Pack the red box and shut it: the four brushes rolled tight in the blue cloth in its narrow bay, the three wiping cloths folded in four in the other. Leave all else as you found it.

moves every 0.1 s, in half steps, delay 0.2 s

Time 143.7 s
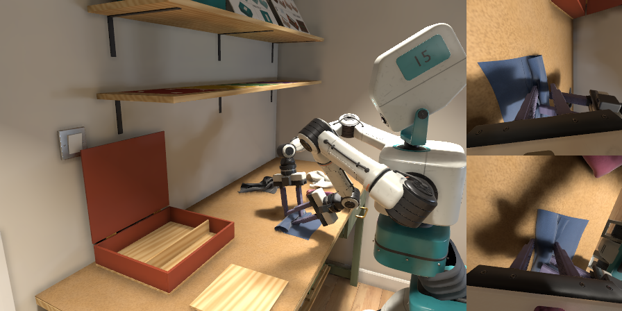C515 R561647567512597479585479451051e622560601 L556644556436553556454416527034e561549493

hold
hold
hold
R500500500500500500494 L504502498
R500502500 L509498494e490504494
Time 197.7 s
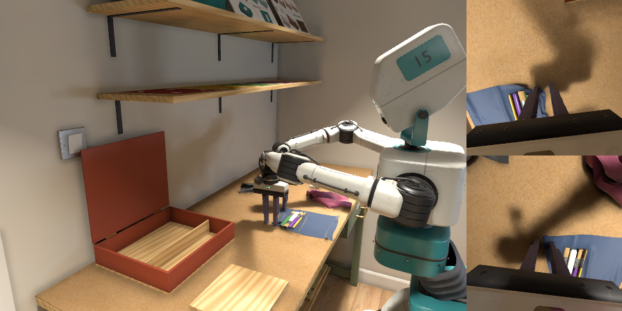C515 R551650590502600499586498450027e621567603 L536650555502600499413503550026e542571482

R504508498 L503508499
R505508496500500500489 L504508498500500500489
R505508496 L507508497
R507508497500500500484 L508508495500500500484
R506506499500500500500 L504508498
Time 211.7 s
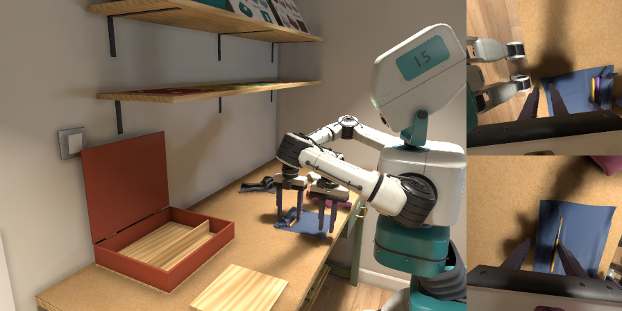C515 R556649568501600499587499450072e621561601 L584645531498600501413497550027e541555474

R500500500
R500500500500500500495
R499500502
R496500502500500500489
hold
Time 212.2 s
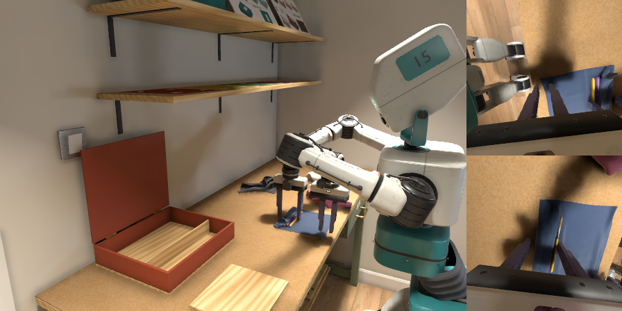C515 R556649568500600500587499450072e621561600 L584646531498600501413498550027e541556474

R497500501500500500495
R496500502
R496500502500500500495
R496500502
R496500502500500500494
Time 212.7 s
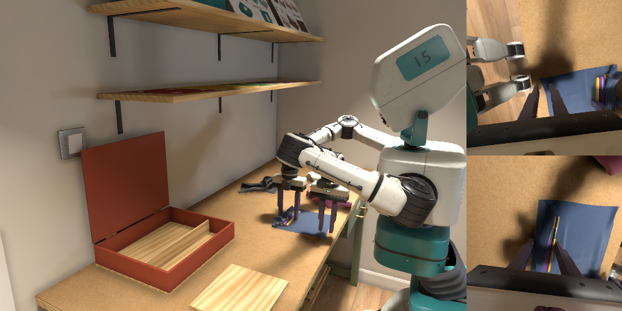C515 R555649568501600500587499450051e620561600 L584646531498600501413497550027e541556474

R496500502
R496500502500500500494
R496500502
R496500502500500500490
hold
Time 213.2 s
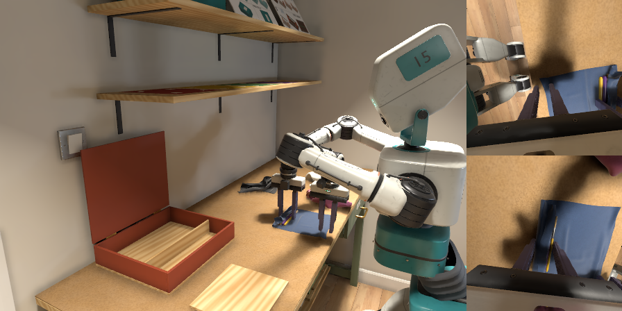C515 R554649569501600500587499450044e619561600 L584646531498600501413497550027e541556474

R497500501
hold
R499500502
hold
hold
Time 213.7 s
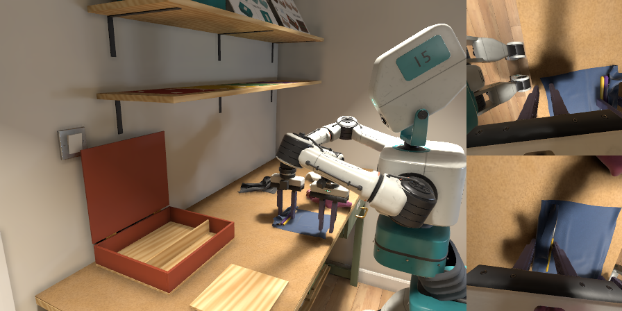C515 R554649569501600500587499450043e619562599 L584646531498600501413497550027e541556474

hold
hold
hold
hold
hold
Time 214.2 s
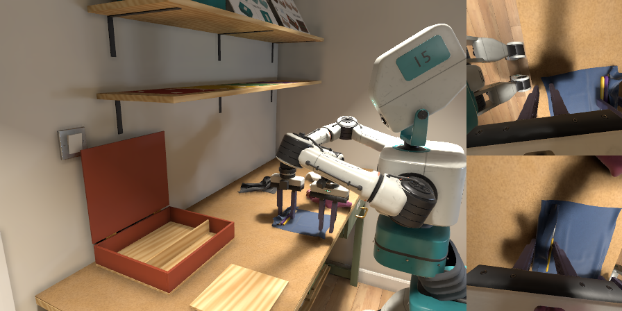C515 R554649569501600500587499450043e619562599 L584646531498600501413497550027e541556474

hold
hold
hold
hold
hold
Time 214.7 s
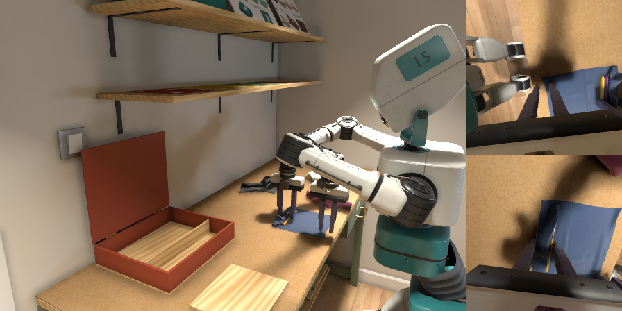C515 R554649569501600500587499450043e619562599 L584646531498600501413497550027e541556474

hold
hold
hold
hold
hold
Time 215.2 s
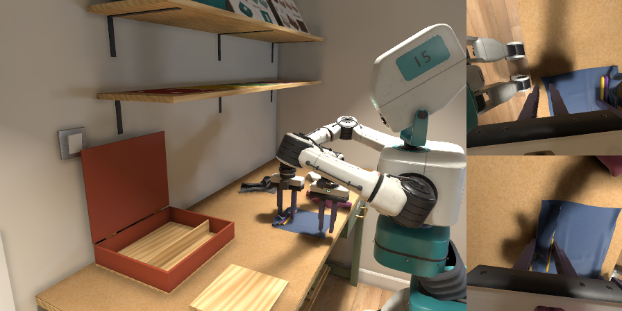C515 R554649569501600500587499450044e619562599 L584646531498600501413497550027e541556474

hold
hold
hold
hold
R500500500
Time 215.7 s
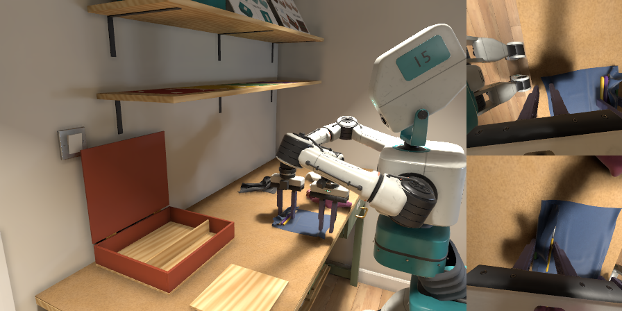C515 R554649569501600500587499450044e619562599 L584646531498600501413497550027e541556474

hold
hold
hold
hold
hold
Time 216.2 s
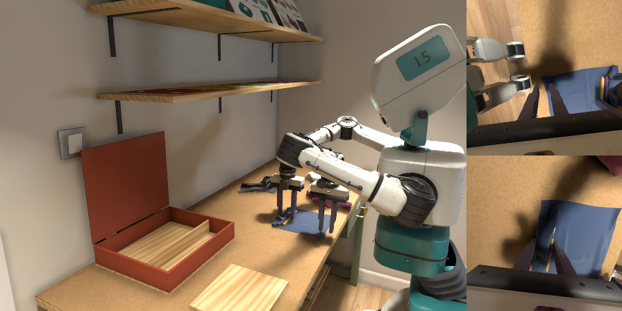C515 R554649569501600500587499450044e619562599 L584646531498600501413497550027e541556474

hold
hold
hold
hold
hold
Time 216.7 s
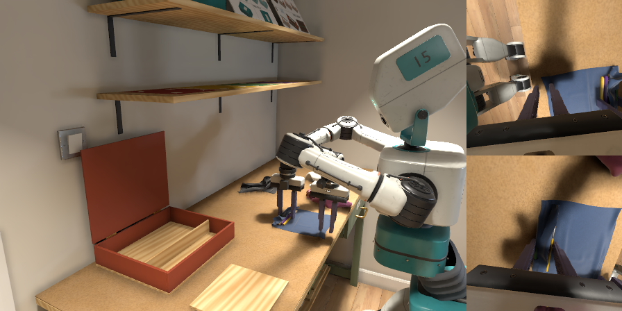C515 R554649569501600500587499450043e619562599 L584646531498600501413497550027e541556474

hold
hold
hold
hold
hold
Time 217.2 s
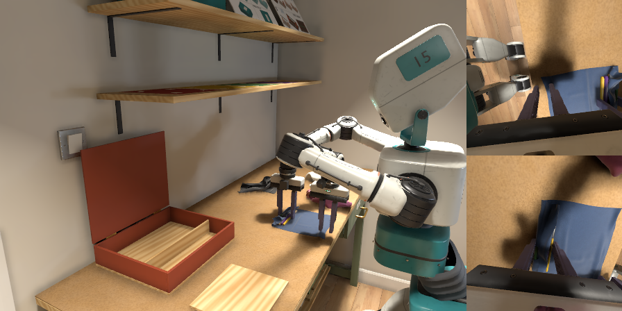C515 R554649569501600500587499450043e619562599 L584646531498600501413497550027e541556474

hold
hold
hold
hold
hold
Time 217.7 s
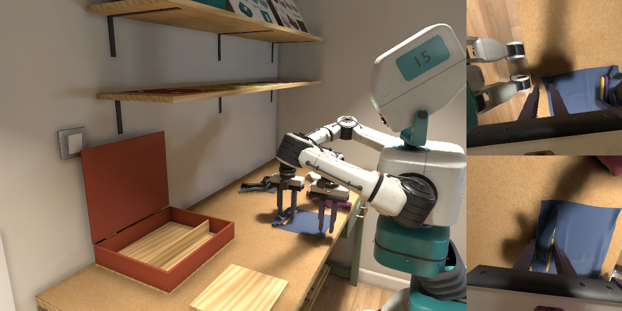C515 R554649569501600500587499450044e619562599 L584646531498600501413497550027e541556474

hold
hold
hold
hold
hold
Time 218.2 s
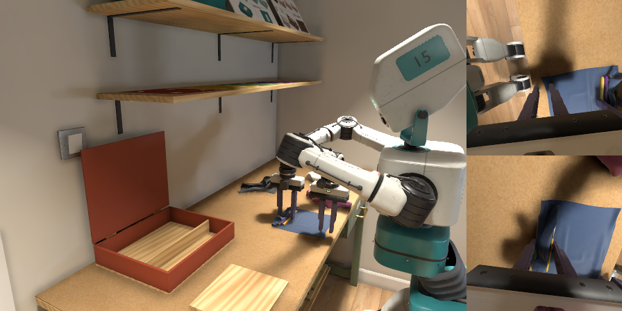C515 R554649569501600500587499450044e619562599 L584646531498600501413497550027e541556474

hold
hold
hold
hold
hold
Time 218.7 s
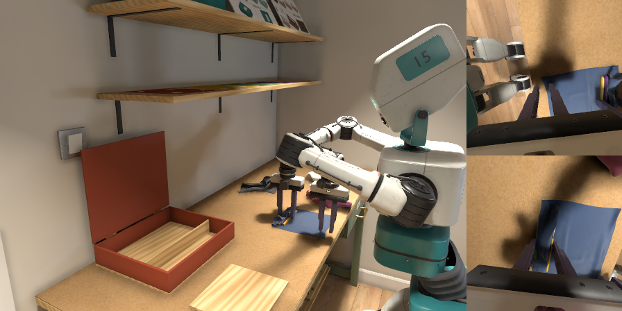C515 R554649569501600500587499450044e619562599 L584646531498600501413497550027e541556474

hold
hold
hold
hold
hold
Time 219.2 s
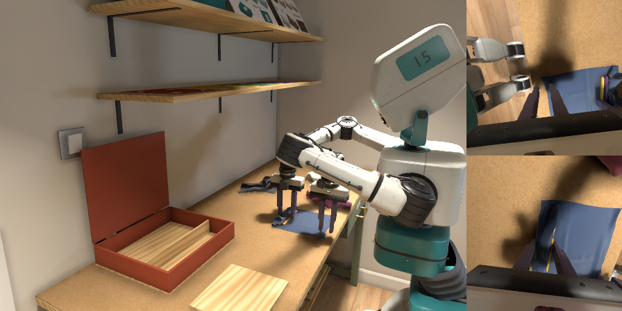C515 R554649569501600500587499450043e619562599 L584646531498600501413497550027e541556474

hold
hold
hold
hold
hold
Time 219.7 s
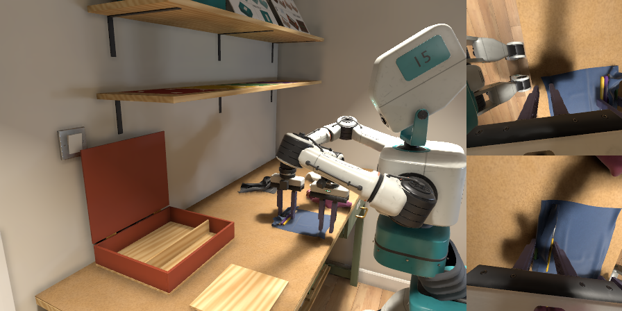C515 R554649569501600500587499450043e619562599 L584646531498600501413497550027e541556474

hold
hold
hold
hold
hold
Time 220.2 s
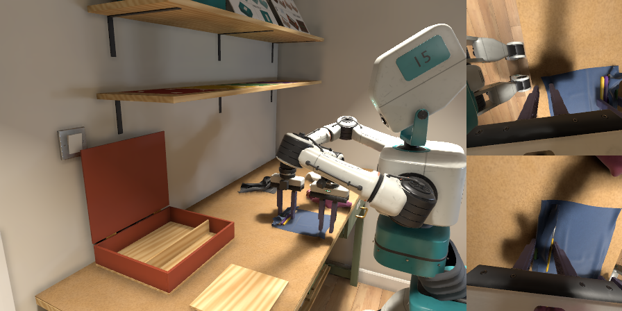C515 R554649569501600500587499450044e619562599 L584646531498600501413497550027e541556474

hold
hold
hold
hold
hold
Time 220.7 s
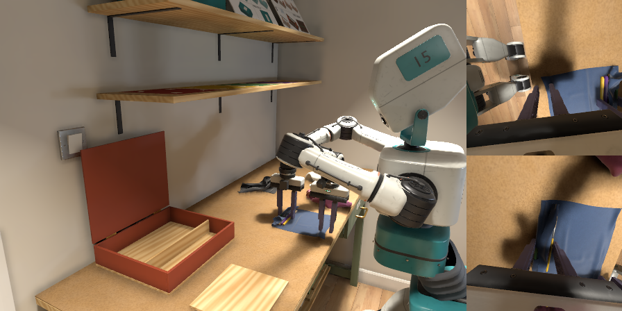C515 R554649569501600500587499450044e619562599 L584646531498600501413497550027e541556474

hold
R500500500500500500510
R500500500500500500504
R500500500500500500510
hold
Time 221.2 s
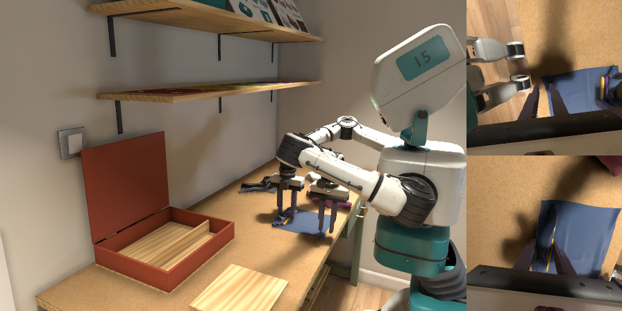C515 R554649569501600500587499450043e619562599 L584646531498600501413497550027e541556474

hold
hold
hold
hold
hold
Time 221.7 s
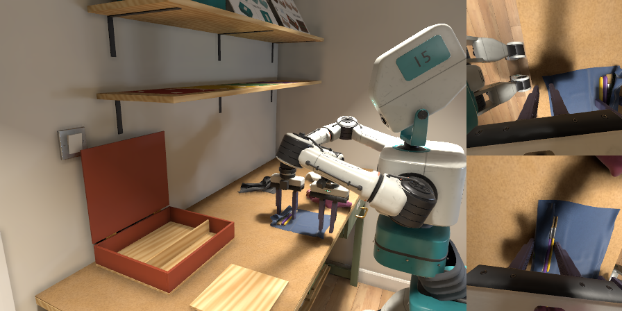C515 R554649569501600500587499450053e619562599 L584646531498600501413497550027e541556474

hold
hold
hold
R500494500
R500486500
